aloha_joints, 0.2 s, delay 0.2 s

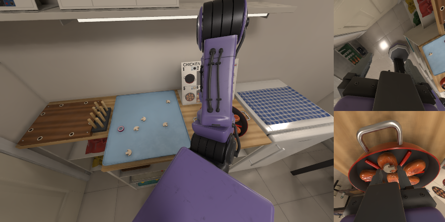R joints 158 22 -66 133 -27 -16 -75, 121 -573 52, -25 -23 -94, 68 -73 -1, 43. L joints 151 44 50 78 -2 -135 75, 492 320 405, 0 0 -100, 0 -100 0, 94. Torso joints 748. Base. Head -54 49. Camera 96 -63 612, 39 -54 -75, -81 -58 0
[2.640, 0.761, 0.872, 1.361, -0.029, -2.360, 1.310, 1.00, 2.755, 0.377, -1.148, 2.324, -0.468, -0.282, -1.316, 0.46, 0.748, 0.000, 0.000, 0.000, -0.948, 0.849]

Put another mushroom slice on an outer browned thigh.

[2.641, 0.762, 0.871, 1.362, -0.029, -2.360, 1.309, 1.00, 2.794, 0.337, -1.152, 2.339, -0.447, -0.333, -1.309, 0.57, 0.748, 0.000, 0.000, 0.000, -0.948, 0.849]
